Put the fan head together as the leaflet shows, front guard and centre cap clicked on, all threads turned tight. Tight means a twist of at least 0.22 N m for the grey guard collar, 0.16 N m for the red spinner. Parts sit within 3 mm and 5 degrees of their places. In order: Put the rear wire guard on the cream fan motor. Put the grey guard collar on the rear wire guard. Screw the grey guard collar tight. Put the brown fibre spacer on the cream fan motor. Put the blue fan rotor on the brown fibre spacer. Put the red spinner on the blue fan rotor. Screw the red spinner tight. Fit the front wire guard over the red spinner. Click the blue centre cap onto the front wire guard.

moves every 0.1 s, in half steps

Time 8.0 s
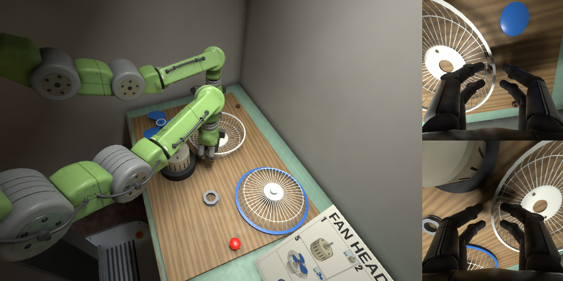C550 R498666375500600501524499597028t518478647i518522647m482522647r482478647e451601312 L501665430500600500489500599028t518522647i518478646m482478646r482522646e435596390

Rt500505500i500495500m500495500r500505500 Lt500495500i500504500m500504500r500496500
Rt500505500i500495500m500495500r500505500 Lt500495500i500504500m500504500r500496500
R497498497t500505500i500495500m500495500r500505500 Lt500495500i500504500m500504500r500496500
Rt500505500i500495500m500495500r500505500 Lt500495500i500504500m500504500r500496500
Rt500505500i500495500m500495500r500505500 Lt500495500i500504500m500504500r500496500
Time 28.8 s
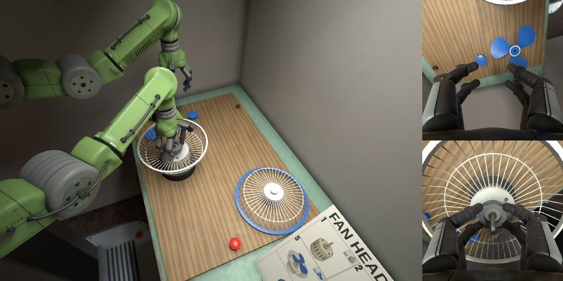C550 R467647368500600500462500407032t519477645i518525646m482524646r482475646e433588299 L466628427500600500400500490050t519533646i518467647m482468647r482533647e409587380

R499504496500622500500
R499504496500622500500
R499504496501622499500
R499504496500620500500
R497504494500620500500
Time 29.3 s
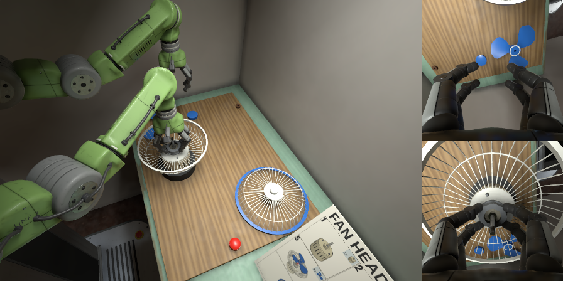C550 R467647368500600500401500487032t519477645i518525646m482524646r482475646e433592299 L466629427500600500400500490050t519533646i518467647m482468647r482533647e408587380

R497504494500622500500
R497504494500622500500
R497504494500622500500
R496504496500622500500
R496504496500620500500
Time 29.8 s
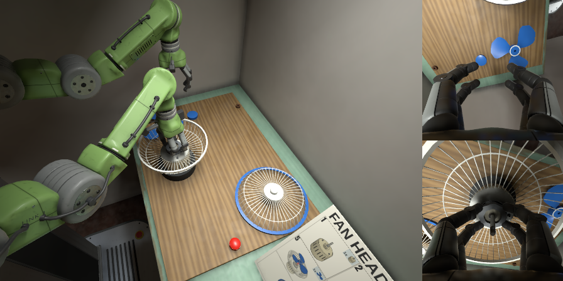C550 R468647368500600501449500586032t519477645i518525646m482524646r482475645e433596299 L466629427500600500400500490050t519533646i518467647m482468647r482533647e408587380

R497504497499620501500e503506503
R497504497500622503500
R497504497501622501500
R497504497500618500500
R497504497500598500500
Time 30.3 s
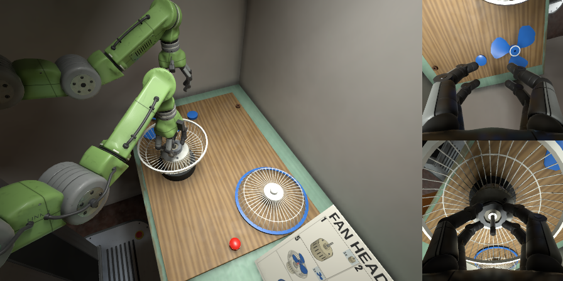C550 R468647368501600500549499587032t519477645i518525646m482524646r482475645e433598300 L466628426500600500400500490050t519533646i518467647m482468647r482533647e408587380

R497504497500572500500
R497504497501540501500
hold
hold
hold
R497500497t499516495i501475491m501475491r501524492
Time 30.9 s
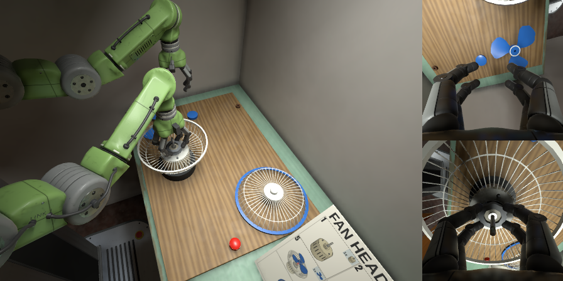C550 R467647368500600501575499566032t519477645i518525646m482524646r482475645e433599300 L466628427500600500400500490050t519533646i518467647m482468647r482533647e408587380

R500496497t500501500i500499500m500499500r500501500
Rt500499500i500501500m500501500r500499500
Rt500499500i500501500m500501500r500499500
Rt500499500i500501500m500502500r500499500
Rt500498500i500502500m500502500r500498500
Rm500503500
Rt500498499
Rm500501500
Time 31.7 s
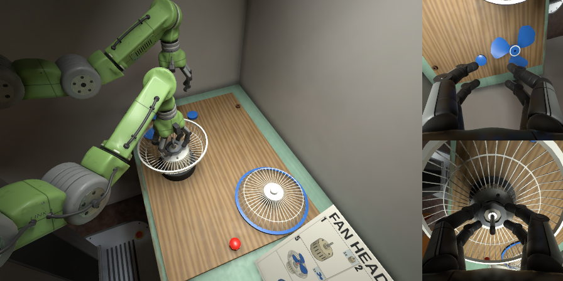C550 R468647368500600501575499566041t519472646i518529646m482529646r482471646e433599300 L466629427500600500400500490050t519533646i518467647m482468647r482533647e408587380

R497498497500496500500i500501500
R497498497500478500500t499499501m500501500r500499500
R499498499500456500500t499499501i500501500r500498500
R500498497499426499500t499499501i500501500
R499500496499402499500m500501500
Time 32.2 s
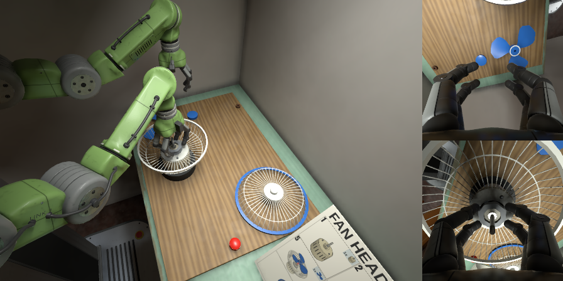C550 R468647368500600500553500585044t518470646i518530646m482530646r482470646e433598300 L466629427500600500400500490050t519533646i518467647m482468647r482533647e408587380

R497500497500392500500t500499500
R499498499500390500500
R500498497500390500500
R499500496500388500500
R499498499500388500500
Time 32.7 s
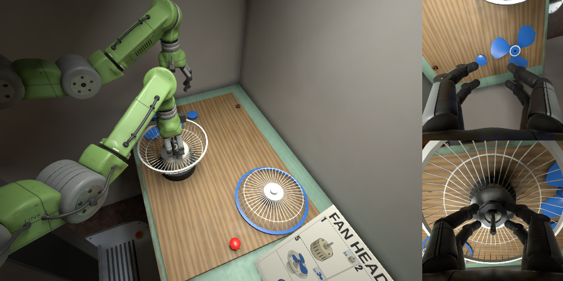C550 R467647368500600500460500591045t518469646i518530646m482531646r482469646e433596299 L466629427500600500400500490050t519533646i518467647m482468647r482533647e408587380

R499498499500390500500
R497500497500390500500
R499500496500388500500
R500498497501390499500
R500498497501390499500
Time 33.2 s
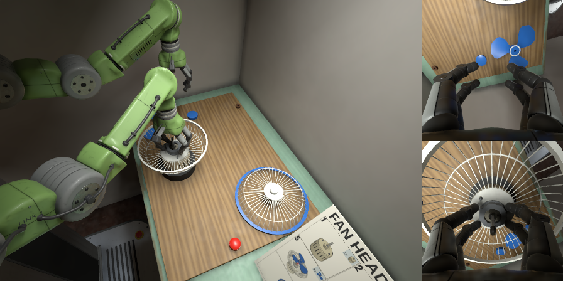C550 R468647368500600500404500526045t518469646i518530646m482531646r482469646e433593299 L466629427500600500400500490050t519533646i518467647m482468647r482533647e408587380

R499498499500390500500
R499498499499388499500
R499498499500388497500
R499500496501388499500
R499498496500390500500
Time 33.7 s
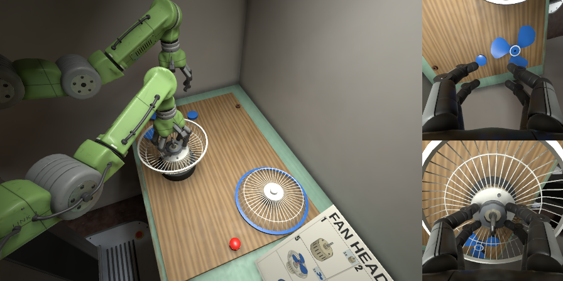C550 R468647368500600500431500427045t518469646i518530646m482531646r482469646e433590299 L466629427500600500400500490050t519533646i518467647m482468647r482533647e408587380

R500498497500390500500
R499498499500390500500
R499500499500390500500
R499498499500388500500
R497498497500392500500t500502500i500498500m500498500r500502500
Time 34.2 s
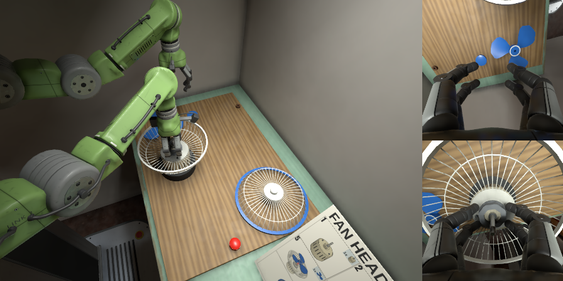C550 R468647368500600500512500401045t518469646i518530646m482531646r482469646e433587299 L466629427500600500400500490050t519533646i518467647m482468647r482533647e408587380

R499498496501410499500t500507500i500495500m500496500r500507500
R499500496501434499500t500509500r500504500
R500498497500464500500t500504500i500496500m500496500r500504500
Rt500498500i500501500m500496500r500499500
Rt500506498i500491498m500492498r500509498e501478499
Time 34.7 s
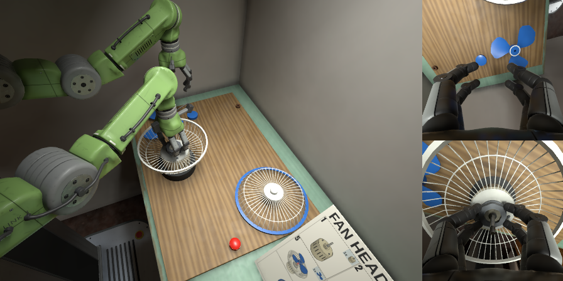C550 R468647368500600500566500425037t519474647i518527647m482527646r482472646e433585299 L466629427500600500400500490050t519533646i518467647m482468647r482533647e408587380

R499500496500504500500t500520493i500473490m500475491r500527491e500480500 Le501502501
R497500497500522500500t500527489i500465484m500466485r500536484
R497500497500546500500t500527489i500465484m500465484r500537483
R499500496500576500500t499529487i500461480m500462481r500539480
R499500496500598500500t499525490i500465484m500466485r500534485
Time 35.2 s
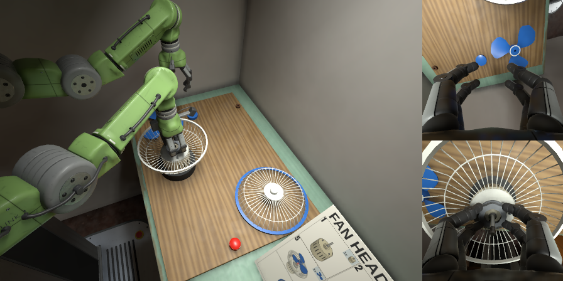C550 R468647368500600500541500409032t519476646i518524646m482524646r482475646e433584299 L466629427500600500400500490050t519533646i518467647m482468647r482533647e408587380

R499502496501610499500t499527488i500462481m500463482r500538481
R499502496501612499500t499530486i500458478m500459479r500542478
R500502497500612500500t499531485i500457476m500458477r500543477
R500502497501610501500i500457477
R500502497500610500500
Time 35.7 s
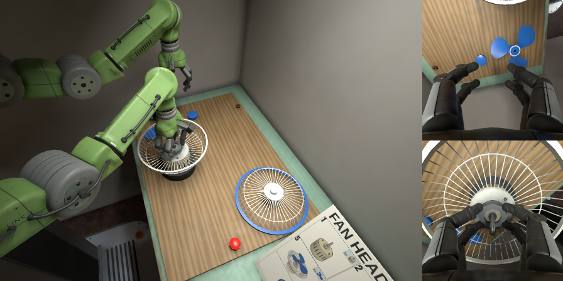C550 R468647368500600500456500410032t519477645i518524646m482524646r482475646e433588299 L466629427500600500400500490050t519533646i518467647m482468647r482533647e408587380

R500502497500612500500
R500502497500612500500
R500502497501612499500
R500502497501610499500
R500502497500610500500
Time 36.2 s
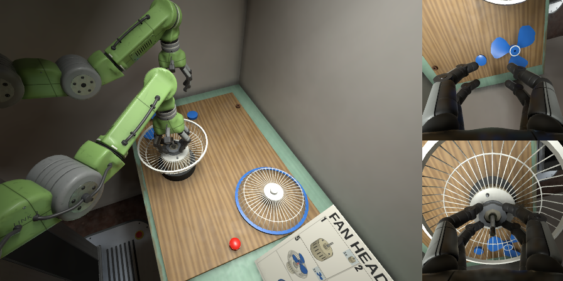C550 R468647368500600500401500487032t519477645i518524646m482524646r482476646e433592299 L466629427500600500400500490050t519533646i518467647m482468647r482533647e408587380

R500502497500610500500
R500502497500612500500
R500502497500612500500
R500502497500610500500
R500502497500610500500
